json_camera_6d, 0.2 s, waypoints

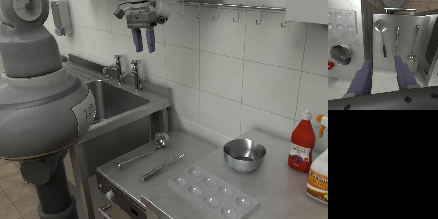R -65 -212 1112, 12 92 37, -81 -12 57, 44. Camera 1586, -5 -91 -42
{"arm": {"position": [-0.065, -0.212, 1.112], "rotation": [-0.568, 0.370, -0.735, -0.814, -0.122, 0.568], "gripper": 0.044}}

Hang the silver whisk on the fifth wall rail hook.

{"arm": {"position": [-0.059, -0.189, 1.131], "rotation": [-0.253, 0.421, -0.871, -0.954, 0.043, 0.297], "gripper": 0.044}}
